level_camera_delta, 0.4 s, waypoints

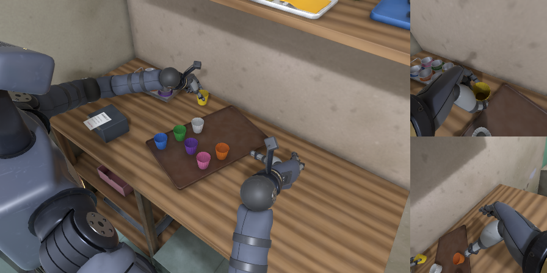R 207 596 517, -12 47 88, 99 14 6, 96, tips 15 -12 123, 21 106 124, 4 106 125, -13 107 122, -28 104 102. L 10 737 972, 58 82 6, 11 0 -99, 31, tips 15 -14 125, 15 -78 126, 6 -44 72, -10 -40 65, -21 -39 58. Base. Camera 863, 2 71 70, 100 -3 0

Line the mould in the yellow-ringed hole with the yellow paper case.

R500500500 L417501625500497500498t500498500i500502500m500500501r500500500l500500501 B500500500
